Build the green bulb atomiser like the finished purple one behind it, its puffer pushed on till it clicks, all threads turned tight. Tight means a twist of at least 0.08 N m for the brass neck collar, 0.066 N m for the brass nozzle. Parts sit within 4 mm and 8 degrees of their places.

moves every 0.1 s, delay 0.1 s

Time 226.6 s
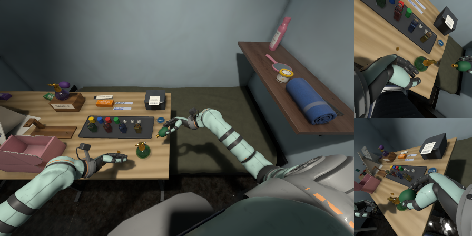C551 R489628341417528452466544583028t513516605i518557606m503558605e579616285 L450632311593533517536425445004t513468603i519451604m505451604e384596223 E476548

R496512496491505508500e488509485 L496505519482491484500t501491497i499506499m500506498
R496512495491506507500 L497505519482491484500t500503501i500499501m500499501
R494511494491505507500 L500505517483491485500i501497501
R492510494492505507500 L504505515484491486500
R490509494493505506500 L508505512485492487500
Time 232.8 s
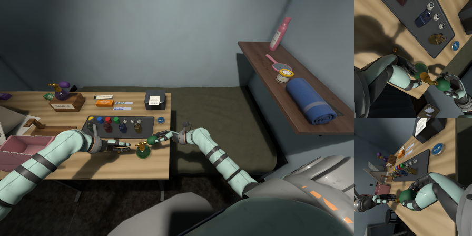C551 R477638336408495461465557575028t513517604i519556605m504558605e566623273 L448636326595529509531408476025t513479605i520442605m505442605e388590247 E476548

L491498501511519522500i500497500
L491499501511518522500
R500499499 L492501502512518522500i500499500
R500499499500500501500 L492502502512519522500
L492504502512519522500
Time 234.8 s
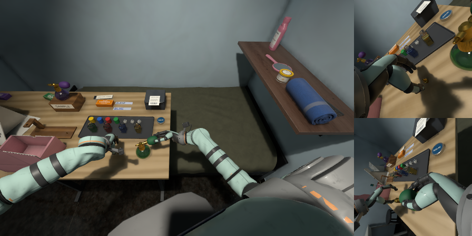C551 R477638336408494461465557575028t514516604i518557605m503557605e566623273 L431646329500600500521500402042t513488605i520434605m506433605e388584252 E476548

L499520500t500495500i500505500m500505500
L500520499t500495500i500505500m500505500
L500517499t500496500i500505500m500505500
L500512499t500498500i500501500m500501500
L500506499t500494499i500503500m500504499
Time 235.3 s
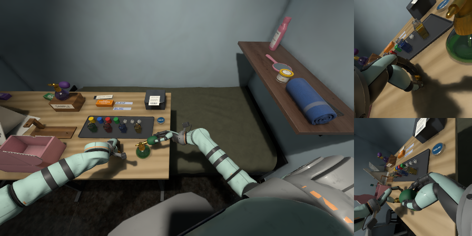C551 R477638336408494461465557575028t514516604i518557605m503557605e566623273 L431656330500600499521499402027t513481605i520442605m506442605e391589251 E476548

Lt500498500i500501500m500501500
Lt500494499i500503500m500504499
Lt499501500i500501500m500499500
Lt499499500i500502500m500502500
Lt500497500i500505500m500504500
hold
Lt500496500i500505500m500505500
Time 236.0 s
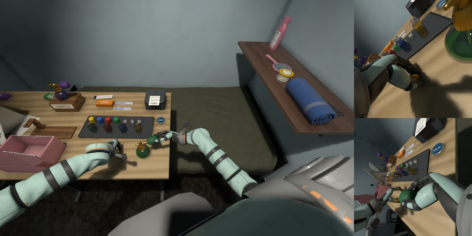C551 R477638336408494461465557575028t514516604i518557605m503557605e566623273 L431658330500600500521500402019t513476604i520445605m506445605e391590251 E476548

Lt500497500i500505500m500504500
Lt500497500i500505500m500504500
Lt500497500i500505500m500505500
Lt500501500i500503500m500505500
Lt500499500m499500500
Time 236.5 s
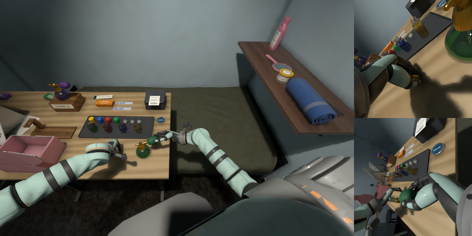C551 R477638336408494461465557575028t514516604i518557605m503557605e566623273 L431658330500600500521500402008t513472604i520452606m506451605e391590251 E476548

Lt500494499i499503499m500501499
Lt501488497i499505498m500502498
Lt501487496i499506498m500504498
L500497499500499499500m499505498
L499489499498495495500t501488496i498507497m499506497
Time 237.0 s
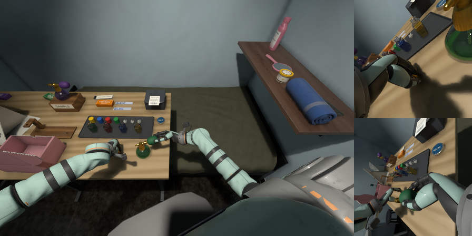C551 R477638336408494461465557575028t514516604i518557605m503557605e566623273 L431658330500600500521500402005t513471604i520453606m506452605e391590251 E476548

L499479500495490490500
L500475500491486484500e492485505
L502475499489483479500
L504479498488481477500
L505484497487480477500
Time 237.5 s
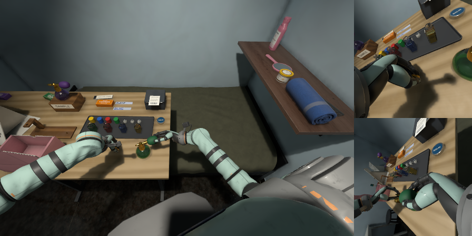C551 R477638336408494461465557575028t515516604i518557605m503557605e566623273 L432648329524596490539481410005t513470604i520454605m505453605e388585252 E476548

L507487496487480477500
L508490496488480477500
L509492495488480477500
L509494494487480476500
L509495494487480476500
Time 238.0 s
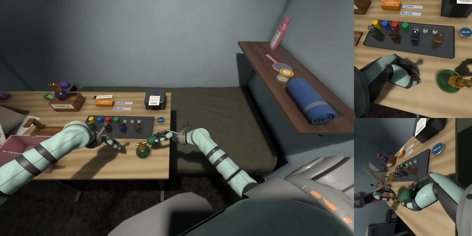C551 R477638336408494461465557575028t515516604i518557605m503557605e566623273 L437641328567573487551442437005t513470604i520454605m505453605e387584251 E476548

L509495494488480477500
L510495494488479477500
L510495494488480476500
L511496494488481477500
L513496495488481478500
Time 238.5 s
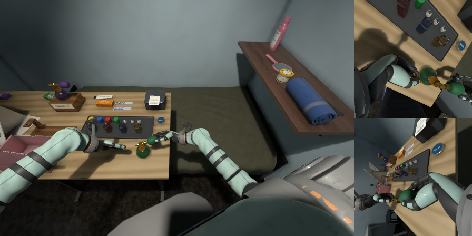C551 R477638336408494461465557575028t515516604i518557605m503557605e566623273 L443638325594534507535410473005t513470604i520454605m505453605e387589246 E476548

L514498496489482479500
L513499497491484481500
L511500498493488486500
L509500499495492491500
hold
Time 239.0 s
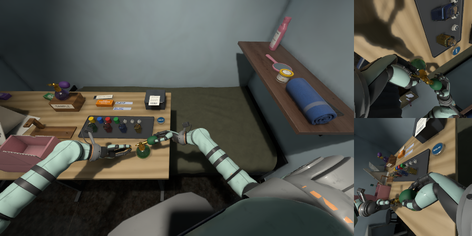C551 R477638336408494461465557575028t515516604i518557605m503557605e566623273 L450637325594503533504400499005t513470604i520454605m505453605e389595240 E476548

L501499499500499499500
hold
Rt502527492i498481493m501492497
L501498499
L503498501499500502500
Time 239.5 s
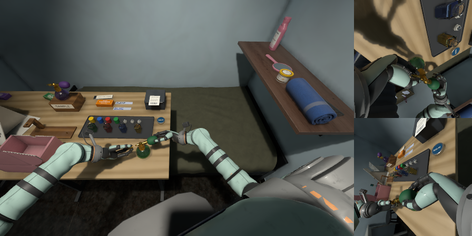C551 R477638336408494461465557575028t514516604i518557605m504557605e566623273 L451637325593500536500400501005t513470604i520454605m505453605e390597239 E476548

L505498502499500504500
L506498502499500504500
L506498502499500503500
L505498502
L504498501
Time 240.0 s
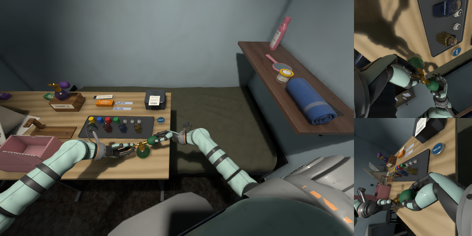C551 R477638336408494461465557575028t514516605i517557605m504557605e566623273 L454637326593506536506400502005t513470604i520454605m505453605e389595242 E476548

L503498500t500489496m500506498
L503499500
hold
L502498499
hold
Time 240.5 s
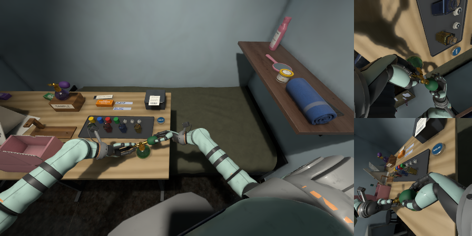C551 R477638336408495461465557575028t514516605i517557605m504557605e566623273 L455637327593506536506400502005t512471604i520454605m505453605e390595243 E476548

hold
L501499499517500506500
L501499499534500512500
Rt502527492i500482494 L501498498541500515500
L501498498542500515500
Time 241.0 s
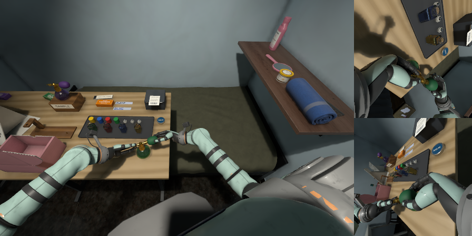C551 R477638336408494461465557575028t514516605i517557605m504557605e566623273 L455637327593505538517406471005t512471604i520454605m505453605e390598237 E476548

L502499499542500514500
L502499499541500513500
L504499499534499511500e492492504
L501500500526498509500e479473525
L498500499522499509500
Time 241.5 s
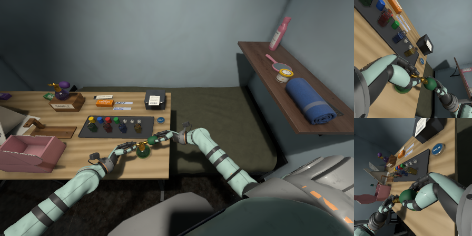C551 R477638336408494461465557575028t513516604i517557605m504558605e566623273 L456637327592500539535453419004t512471604i520454605m505453605e393604228 E476548

L499499499519500507500t500488496i499505498
L501498498511500504500
L501498499504500501500
hold
hold
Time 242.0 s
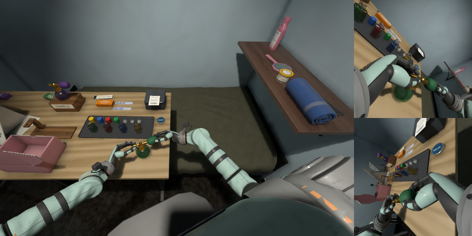C551 R477638336408494461465557575028t514516604i517557605m504558605e566623273 L455637327592498539538475411005t513470604i520454605m505453605e390599234 E476548

L501499499
Lt500492498i500504499m500504498
Lt500498500i500501500m500501500
L501498499501500500500t500501500i500499500m500499500
L501498499501500501500t500501500i499498500m500498500
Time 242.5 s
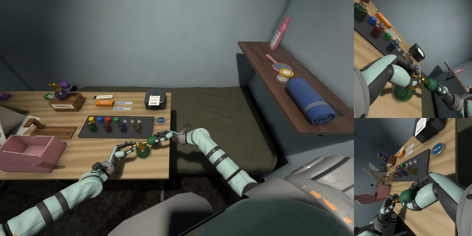C551 R477638336408494461465557575028t514516604i517557605m504558605e566623273 L455637327592498539538475411006t513471604i520453605m505453605e390599234 E476548

L501499499499500500500t500502500i499498500m500498500
L500499500492500496500t500502500i500497500m500497500e496495503
L500498500486500494500t500504500i500496500m500496500
L500498499483501493500m500497500
L502498499483501493500t500501500i500497500m500497500e504507490
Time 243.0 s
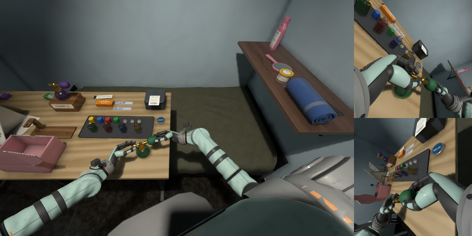C551 R477638336408494461465557575028t514516604i517557605m504558605e566623273 L455637327592498540536461415014t512475604i520449605m505448605e389598234 E476548

L502498499483501493500i500498500e521528475
L500497498478501490500
L498499499465501486500
L500499501455502482500
L500499500451502481500
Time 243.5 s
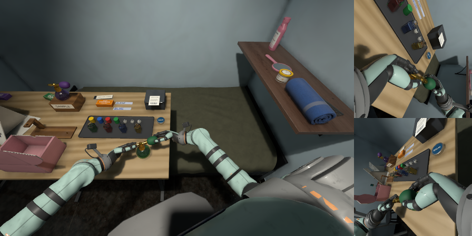C551 R477638336408495461465556575028t514516604i517557605m504558605e566623273 L455637327592498538521418446016t512475604i520447605m505446605e392604230 E476548

L499499500450502481500m501500500
L500499500450502481500
L501498500450502481500
L500498500450502481500
L499498500458502484500
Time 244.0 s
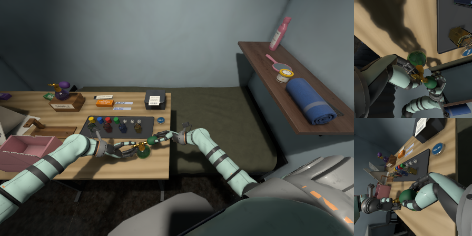C551 R477638336408494461465557575028t514516604i517557605m504558605e566623273 L455637327593499537485408537016t512475604i520446605m506446605e391591249 E476548

L500497500478501492500
hold
hold
L499499499
hold
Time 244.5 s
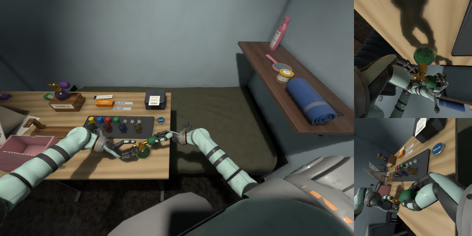C551 R477638336408494461465557575028t514516604i517557605m504558605e566623273 L455637327593500536476425561016t512475604i520446605m506446605e396589258 E476548

hold
Rt504527492 L500499499501502500500t500496500i500504500m500504500
L499499499t501489497i500505498m499505498
L499499499501501500500t500498500i500502500m500502500
Lt501492498i500504499m500504499
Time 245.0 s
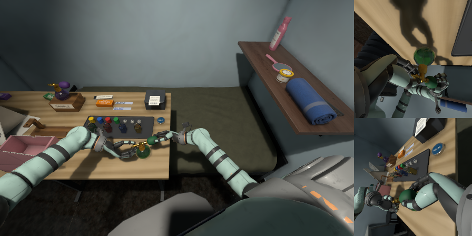C551 R477638336408494461465557575028t515516605i517557605m504557605e566623273 L455637327594500535477424561008t513470604i520450605m505450605e396589258 E476548

L500499499501500501500t502484494i499509498m500508497
L501498499505500502500t503475488i498513495m499512494
L501499498521500508500t502479490i498510496m499510495
L500499498538500514500t502483493i498508497m499508497
L500499497547500518500t500486495i498506498m500507498e484513463
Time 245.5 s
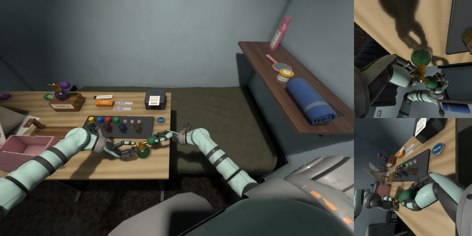C551 R477638336408494461465557575028t515516605i517557605m504557605e566623272 L455637327594500534485411543004t514468603i520453604m505452604e394589255 E476548

L500499498550500519500t500488496i499505499m500505498
L500499498550500519500t499491497i499503499m500503498
R500499499 L501499498551499518500t499494498i500502499m500502499
L501499498551499518500t498496499i500501500m500501500
L501498498550500518500t499497499i500501500m501500500e527537462
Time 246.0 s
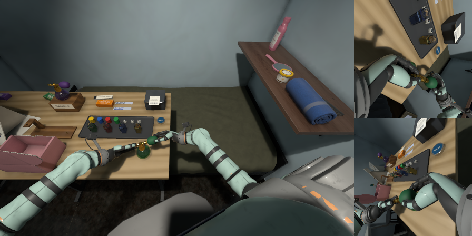C551 R477638336408494461465556575028t515516605i517557605m504557605e566623273 L455637327594500534518414452006t513470604i520451605m505452604e390599236 E476548

L502499498546500517500t499498499e543542464
L502500499542499515500t499499500i499501499e566547467
L500500499533498512500t499500500m499500500e570539476
L500500498517498506500t499498499
Lt500496499i500502500m500501500
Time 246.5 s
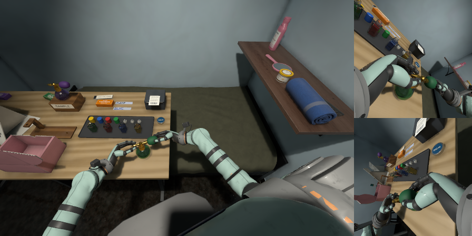C551 R477638336408494461465557575028t515516605i517557605m504557605e566623273 L455637326594501534533474409008t513471604i520450605m505451605e414619218 E476548

Rt502527492 Lt500494498i500503499m500502499
Lt500491497i499505498m500504498
hold
Lt500492498m500503499
L500499499t500496499i500502500m500501500
L500499499501500500500t501500500i500501500m500500501
